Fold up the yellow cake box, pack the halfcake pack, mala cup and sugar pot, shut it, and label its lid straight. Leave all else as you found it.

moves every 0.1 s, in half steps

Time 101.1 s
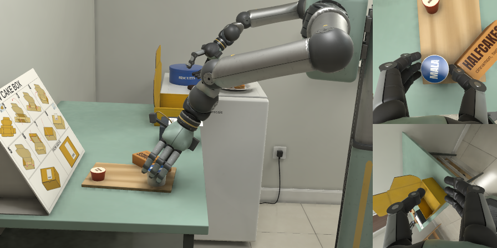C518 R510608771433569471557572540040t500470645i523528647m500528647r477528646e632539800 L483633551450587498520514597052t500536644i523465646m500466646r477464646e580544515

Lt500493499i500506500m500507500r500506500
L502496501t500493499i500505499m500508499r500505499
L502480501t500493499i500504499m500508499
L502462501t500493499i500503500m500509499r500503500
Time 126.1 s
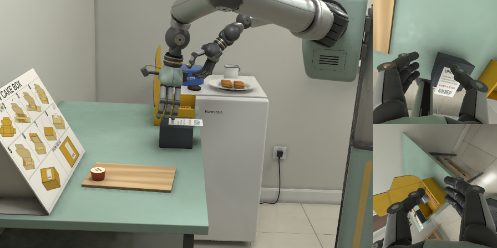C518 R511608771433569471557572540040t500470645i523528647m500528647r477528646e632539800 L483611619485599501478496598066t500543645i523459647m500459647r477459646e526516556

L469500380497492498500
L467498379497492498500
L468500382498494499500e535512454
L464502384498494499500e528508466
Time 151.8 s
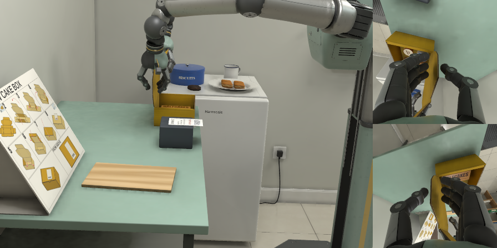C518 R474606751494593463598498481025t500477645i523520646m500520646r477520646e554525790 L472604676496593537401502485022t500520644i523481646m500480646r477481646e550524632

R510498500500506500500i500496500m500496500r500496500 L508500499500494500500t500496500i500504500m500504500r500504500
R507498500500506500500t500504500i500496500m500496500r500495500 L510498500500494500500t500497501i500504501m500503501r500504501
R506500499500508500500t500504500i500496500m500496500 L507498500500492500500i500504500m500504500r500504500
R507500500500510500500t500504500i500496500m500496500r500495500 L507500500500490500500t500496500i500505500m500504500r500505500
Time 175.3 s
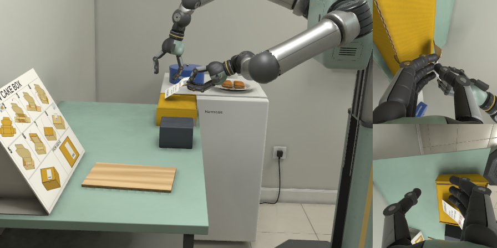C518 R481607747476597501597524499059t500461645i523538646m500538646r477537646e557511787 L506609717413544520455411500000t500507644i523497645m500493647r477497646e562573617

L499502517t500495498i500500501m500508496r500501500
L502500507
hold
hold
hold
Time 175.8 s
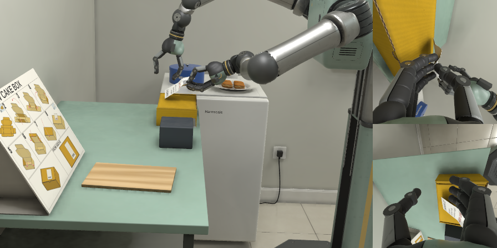C518 R481607747476597501597524499059t500461645i523538646m500538646r477537646e557511787 L506610719413544520455411500000t500507644i523497646m500493647r477497646e561574619

hold
hold
L502498497
L504498495
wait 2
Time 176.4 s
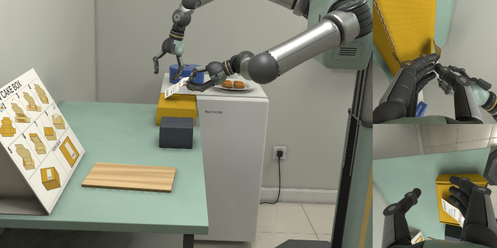C518 R481607747476597501597524499059t500461645i523538646m500538646r477537646e557511787 L506610718413544520455411500000t500507644i523497646m500493647r477497646e561573618

hold
R492506474 L500500500490502500500
R485514448500498500500 L498500499480504500500
R482516435 L498500496476506499500
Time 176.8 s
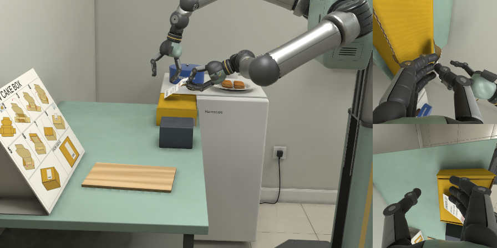C518 R478609740476597500597524500059t500461645i523538646m500538646r477537646e555513781 L505610718413546518455411509000t500507644i523497646m500493647r477497646e562575619

R482516435 L498502496477506500500
R486516439 L498504496486502502500
R490518441500498500500 L498504499
R495520448 L498504499
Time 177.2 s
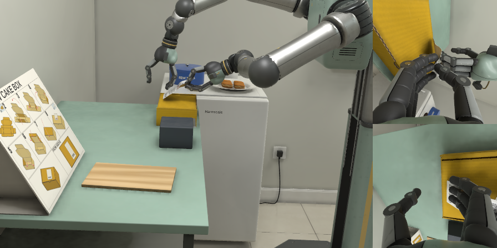C518 R474613727476597500597524501059t500461645i523538646m500538646r477537646e552518767 L504611717413547515455412518000t500507644i523497646m500493647r477497646e562577620

R500520454 L498506499t500496498i500500499m500509496
R503512467
R505506481
L502500501
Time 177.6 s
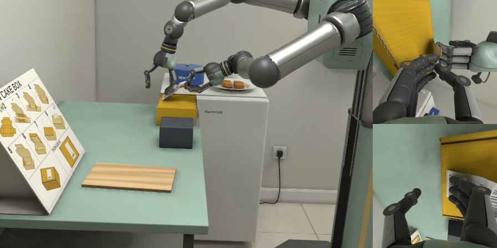C518 R474616720476597501597524501059t500461645i523538646m500538646r477537646e551522760 L504612717413547515455412518000t500507644i523497645m500493647r477497646e563577620

R503500500
hold
hold
R503506502 L503504500
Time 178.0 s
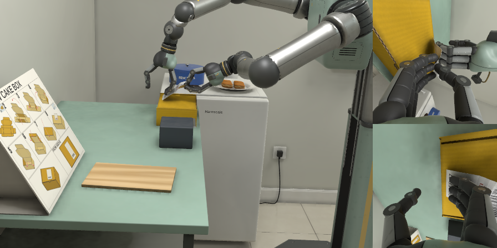C518 R474616720476597500597524501059t500461645i523538646m500538646r477537646e551522760 L504612717413547515455412518000t500507644i523497645m500493647r477497646e563577620

R502514501 L504512501
R502516501 L504514501
R502516501 L503512502t500497499m500507497r500499500
R502516501 Lt500499500m500503499r500499500
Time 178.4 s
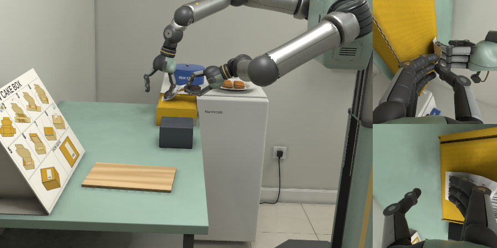C518 R473621720476597500597524501059t500461645i523538646m500538646r477537646e551525759 L504615717413547515455412518000t500507644i523497645m500493647r477497646e562576620

R503514500 L504500501t500501500m500499500
R503508500 Li500499500
Lt500501500i500498500r500499500
Ri500500501 Lt500502500m500500499r500499500
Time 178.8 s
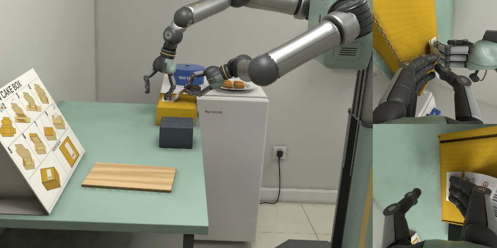C518 R473621720476597500597524501059t500461645i523537646m500537646r477537646e551526758 L504615717413547515455412518000t500509644i523496645m500491647r477496646e562576620

Lt500503500i500496500m500498499r500497500
Rr500501501 Lt500506500i500493501m500494499r500492500
R502506501499500502500m500501501 Li500493501r500492500
Ri500501501 Li500494501m500496499
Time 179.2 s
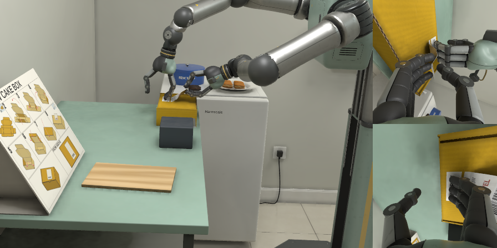C518 R473621720476597500597524501059t500461645i523537646m500537646r477537647e551526758 L504615717413547515455412518011t500513644i523489646m500485647r477489646e562576620

R507508500 Lm500498499
R519512502r500502500 Lt500502500i500498501r500498500
R529514502
R534514501i500504501m500504501 Lm500501499
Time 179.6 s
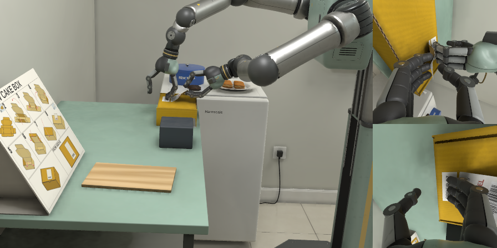C518 R477622720476597500597524501054t500461645i523533646m500533646r477534646e551525761 L504615717413547515455412518014t500515645i523486646m500484646r477486646e562576620

R530514500i500507501m500506501r500506501 Lm500501500
R516514499i500508501m500507501
R506516499i500510501m500509501r500507501 Lm500502500
R504516501i500510501m500509501r500508501
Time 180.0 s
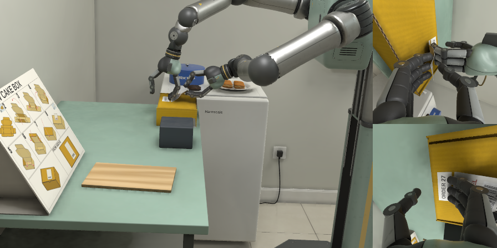C518 R478622720476597500597524501055t500461645i523533646m500534646r477535646e551524763 L504615717413547515455412518013t500516645i523486647m500484646r477486646e562576620

Ri500511501m500510501r500508501 Lm500502500
Ri500511501m500510501r500508501 Lm500502500
R507516500i500512501m500510501r500508501
Ri500512501m500511501r500508501
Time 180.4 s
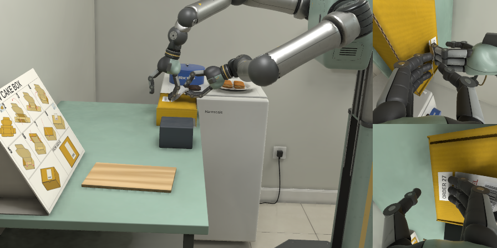C518 R478622720476597500597524501057t500461645i523535646m500535646r477536646e551524763 L504615717413547515455412518012t500516645i523486647m500486646r477486646e562576620

R509518502i500512501m500511501 Lm500501500
Ri500512501m500511501r500508501 L506494502
Ri500513501m500511501 L517486501
Rm500511501r500508501 L527482501
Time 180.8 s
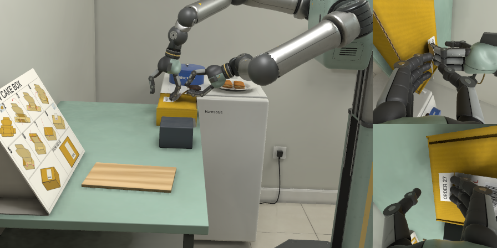C518 R479621720477597500597523501062t500461645i523541646m500541646r477541646e551524763 L506614717413547515455412518015t500516645i523486647m500483648r477486646e561575620

Rr500506501 L534488501
R502518501m500505501r500503501 L544494501503500500500
Ri500504501m500503501r500502501 L554506502508498499500m500500499
Ri500503501m500502501r500501501 L553520503511498499500m500499500
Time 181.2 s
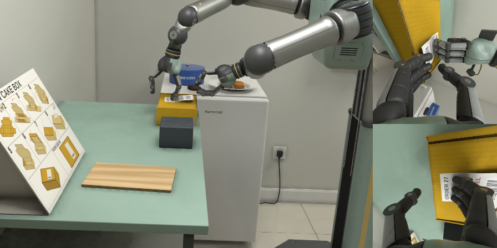C518 R479621720477597500597523501064t500461645i523543646m500543647r477542647e551524763 L517614717413547517455412513011t500516645i523486647m500487646r477486646e558568621

Ri500502501m500501501r500499501 L538538504514498498500m500499500
Ri500501502m500500502r500499501 L520554503516496499500
Ri500500502m500499501r500498501 L507562500514496498500
Ri500500502m500499501r500498501 L499560502511496499500
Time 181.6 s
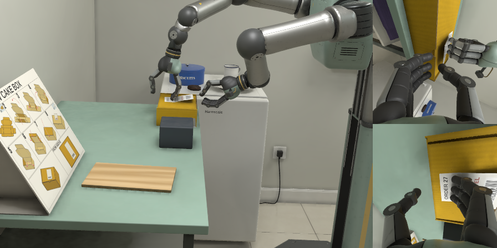C518 R479621720478597500597522501063t500461645i523542647m500541647r477541647e551524762 L520625718413545520455411503012t500516645i523486647m500486646r477486646e552558630

Ri500499501m500498501r500497500 L492554501
Ri500499501 L489542501503500500500
R499518502i500499501m500498500r500497500 L492530501
Ri500498501m500497500 L494516501501500498500e505520496
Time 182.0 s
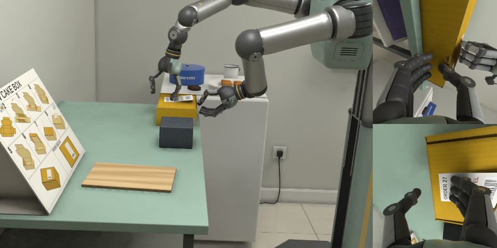C518 R479621720478598500598522501061t500461645i523540647m500540647r477538647e551524762 L518633718413544520455411500012t500515644i523486647m500486646r477486646e552559635

Rr500498499 Le505518494
R499516502i500498500m500497500 Lt500500501
R499516502i500498500m500497500
Ri500498500m500497500r500501500
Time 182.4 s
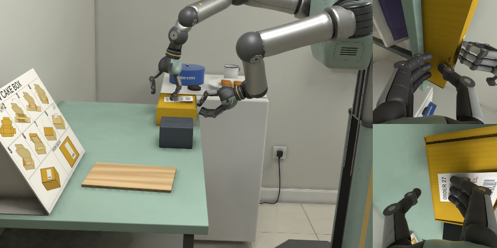C518 R479622720478597501597522501060t500461645i523539646m500539646r477537647e551524762 L518634718413545520454411500011t500515645i523486647m500486646r477486646e552561634

R499516502i500498501 Lt500501501
hold
R500516503i500498501m500497501
R513512503
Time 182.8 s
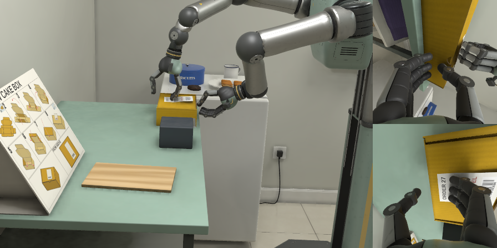C518 R480622720477597500597523501058t500461645i523537646m500537646r477537646e551524763 L518634718413545520454411500011t500515645i523486647m500486646r477486646e552561634

R529510502
R539508502r500502500 Lt500502500
R543508503i500505501m500504501r500504501
R542506502i500506501m500506501r500505501 Lt500503501
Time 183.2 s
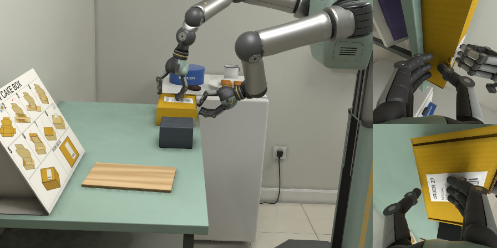C518 R487622720476597500597524501053t500461645i523532646m500532647r477535646e551522769 L518634718413545520454411500010t500514644i523486647m500486646r477486646e552560635

R542506502i500507501m500507500
R542508502i500508501m500508500r500505501 Lt500504501
R543508503i500508501m500507500r500505501
R542506502i500509501m500507501r500506501
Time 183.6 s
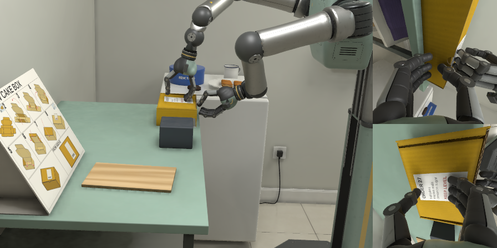C518 R495622720476597500597524501058t500461645i523535647m500537646r477536647e552520774 L518634718413545520454411500011t500515644i523486647m500486646r477486646e552560635

R540508501m500506500r500506500 Lt500504502
R524508501i500508500m500505500
Ri500508500 Lt500505502
hold
hold
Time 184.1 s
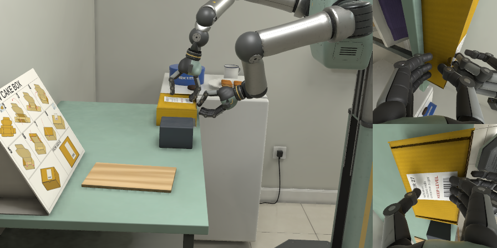C518 R498622720476597500597524501061t500461645i523538646m500539646r477539646e552519776 L518634718413545520454411500011t500515645i523486647m500486646r477486646e552560635

R487484500m500502501
R468470498
R447476497i500499500m500498500r500498500
R440492496i500496500m500497500r500497500
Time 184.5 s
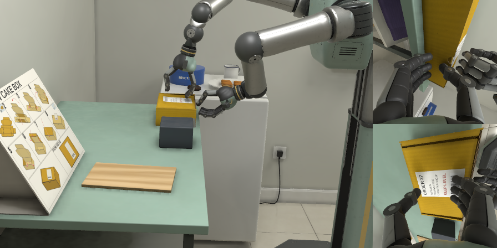C518 R491619720476597500597524501062t500461645i523543647m500541647r477541647e552519773 L518634718413545520454411500014t500518646i523486647m500486646r477486646e552561634

R434498497i500495500
R440500496m500498500r500498500 Lt500501500
R451506498
R468514498 Lt500500501
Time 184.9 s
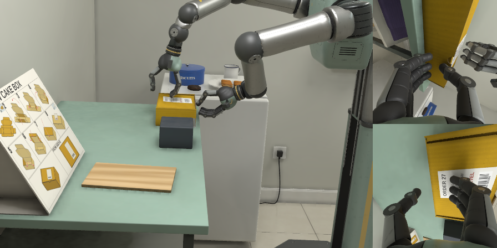C518 R478619719476597500597524501060t500461645i523539647m500538647r477538647e551523763 L518634718413545520454411500014t500518646i523486647m500486646r477486646e552560635

R483518499 Lt500499500
R494520501
R502512501
Ri500499500 Lt500498499
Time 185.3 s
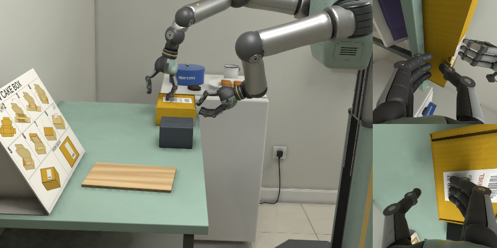C518 R475621719476597500597524501059t500461645i523538646m500537647r477538647e550526760 L518634718413545520454411500013t500517646i523486647m500486646r477486646e552560635

hold
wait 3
R500512503
Ri500500501
R502512501
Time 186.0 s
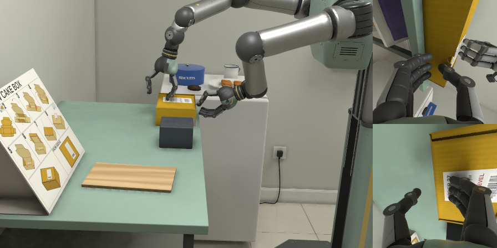C518 R475621719477597500597523501059t500461645i523538646m500537646r477537646e550527759 L518634718413545520454411500012t500516645i523486647m500486646r477486646e552561634

R512512501
R522512501
R529510502m500503501
R533510503i500505501m500505501r500504501
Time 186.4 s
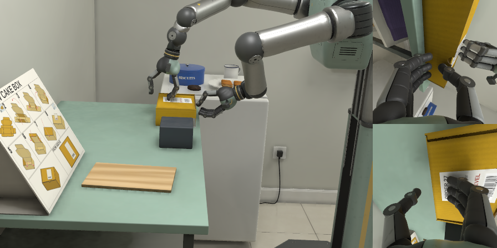C518 R478622719476597500597524501055t500461645i523533646m500533646r477534646e550525763 L518634718413545520454411500012t500516645i523486647m500486646r477486646e552561634

R524508501i500507501m500507501r500505501
Ri500508501m500508501r500506501
Ri500508501m500508501r500506501
R507510500i500509501m500508501r500506501
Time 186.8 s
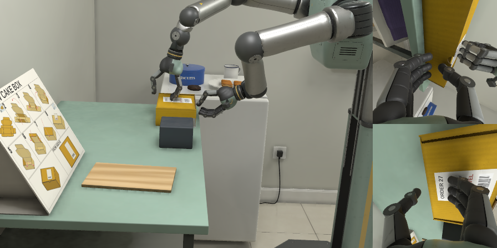C518 R480622719476597500597524501056t500461645i523535646m500535646r477536646e550524765 L518634718413545520454411500012t500516645i523486647m500486646r477486646e552560635

R508502503m500508501r500506501 L505498494500502500500
R507466510494498501500t500496500i500513501m500513501r500511501 L518486466501516496500
R503428525489496504500t500492500i500516500m500516500r500514500 L527476435499530492500
R498424559487496507500t500490500i500509499m500509499r500509499 L523470411497534490500e536444356
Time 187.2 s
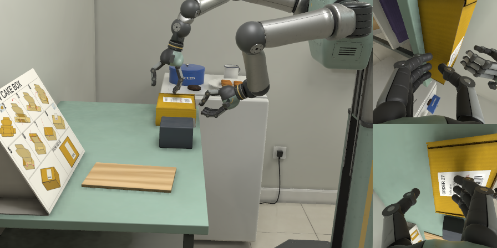C518 R480612723474597494597526502074t500457645i523548647m500549647r477547647e552519772 L521631709419549533451413508012t500516645i523486647m500486646r477486646e552551626

R500454588487496507500i500502499m500502499r500503499 L515470405499534489500e560454334
R496470603486496505500m500498500 L502470403499534489500e587448332
R493474608486496505500i500498500r500499500 L493464404497534488500t500501500i500499500m500499500r500499500e606452342
R493476608486496505500r500499500 L486460403494530488500t500505500i500495500m500495500r500495500
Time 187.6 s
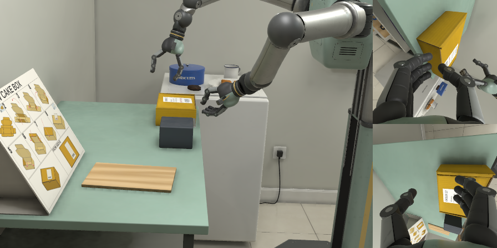C518 R479606745471594484595530501079t500451645i523548646m500548647r477548646e558515796 L521624688433556550448418522013t500516645i523486647m500486646r477486646e570541590

R494476609488496506500m500499500 L482454403494530488500t500508500i500492500m500492500r500492500e613466395
R496476610488496506500 L476450403493530487500t500511500i500489500m500489500r500489500e614490414
R497476609488496503500 L474450396491528485500t500512500i500488500m500488500r500489500e595494439
R497480573490498503500 L475452405493526487500t500512500i500488500m500488500r500488500e561486466
